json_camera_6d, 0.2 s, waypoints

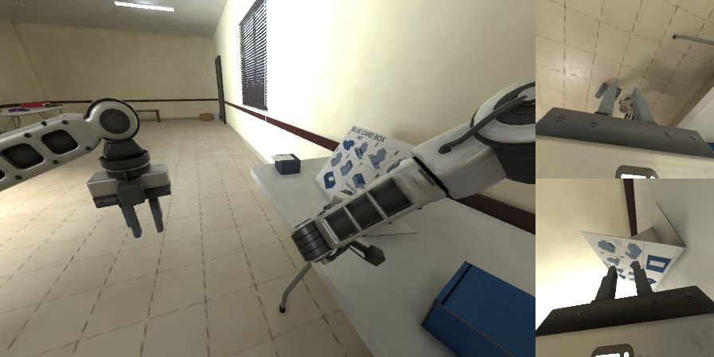R 236 68 474, 75 -20 63, -6 93 37, 28. L -238 98 385, 0 91 42, 91 -18 38, 28. Base. Camera 412, 0 -91 -42
{"right": {"position": [0.236, 0.068, 0.474], "rotation": [0.656, 0.316, -0.685, -0.064, 0.928, 0.367], "gripper": 0.028}, "left": {"position": [-0.238, 0.098, 0.385], "rotation": [-0.422, -0.377, 0.824, 0.906, -0.176, 0.384], "gripper": 0.028}, "base": [0.000, 0.000, 0.000]}

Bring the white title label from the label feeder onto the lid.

{"right": {"position": [0.236, 0.068, 0.474], "rotation": [0.658, 0.316, -0.684, -0.064, 0.928, 0.367], "gripper": 0.028}, "left": {"position": [-0.238, 0.098, 0.385], "rotation": [-0.422, -0.377, 0.824, 0.906, -0.174, 0.385], "gripper": 0.028}, "base": [0.000, 0.000, 0.080]}
